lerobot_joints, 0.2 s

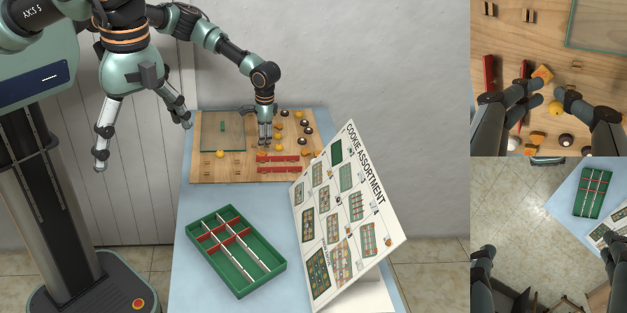R joints 110 -21 6 8 -114 -67, 621 -14 1379, 0 0 -100, 0 100 0, 126, tips 0 -75 146, 12 74 147, -12 74 147. L joints -15 68 85 70 -73 -44, 364 588 923, 0 0 -100, -77 64 0, 11, tips 0 15 145, 12 -14 146, -12 -13 146. Torso joints 831. Base. Camera 1059 -281 1741, -54 57 -63, 73 68 0
{"right_j1.pos": 109.9, "right_j2.pos": -20.7, "right_j3.pos": 5.8, "right_j4.pos": 7.6, "right_j5.pos": -114.3, "right_j6.pos": -67.3, "right_grip.pos": 100, "right_thumb_x.pos": 0.0, "right_thumb_y.pos": -74.9, "right_thumb_z.pos": 145.6, "right_index_x.pos": 11.5, "right_index_y.pos": 73.6, "right_index_z.pos": 146.7, "right_middle_x.pos": -11.5, "right_middle_y.pos": 73.6, "right_middle_z.pos": 146.7, "left_j1.pos": -15.1, "left_j2.pos": 68.3, "left_j3.pos": 85.1, "left_j4.pos": 69.5, "left_j5.pos": -73.3, "left_j6.pos": -44.5, "left_grip.pos": 9, "left_thumb_x.pos": 0.0, "left_thumb_y.pos": 14.8, "left_thumb_z.pos": 145.0, "left_index_x.pos": 11.5, "left_index_y.pos": -13.7, "left_index_z.pos": 146.2, "left_middle_x.pos": -11.5, "left_middle_y.pos": -13.5, "left_middle_z.pos": 146.4, "t1.pos": 831.2, "forward.pos": 0.0, "left.pos": 0.0, "turn_left.pos": 0.0}

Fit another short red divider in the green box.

{"right_j1.pos": 110.0, "right_j2.pos": -20.6, "right_j3.pos": 5.6, "right_j4.pos": 7.7, "right_j5.pos": -114.3, "right_j6.pos": -67.4, "right_grip.pos": 100, "right_thumb_x.pos": 0.0, "right_thumb_y.pos": -74.9, "right_thumb_z.pos": 145.6, "right_index_x.pos": 11.5, "right_index_y.pos": 73.6, "right_index_z.pos": 146.8, "right_middle_x.pos": -11.5, "right_middle_y.pos": 73.6, "right_middle_z.pos": 146.8, "left_j1.pos": -16.4, "left_j2.pos": 69.5, "left_j3.pos": 86.5, "left_j4.pos": 70.2, "left_j5.pos": -72.5, "left_j6.pos": -43.1, "left_grip.pos": 9, "left_thumb_x.pos": 0.0, "left_thumb_y.pos": 14.8, "left_thumb_z.pos": 145.1, "left_index_x.pos": 11.5, "left_index_y.pos": -13.0, "left_index_z.pos": 146.2, "left_middle_x.pos": -11.5, "left_middle_y.pos": -13.3, "left_middle_z.pos": 146.4, "t1.pos": 831.2, "forward.pos": 6.6, "left.pos": 31.6, "turn_left.pos": -4.1}
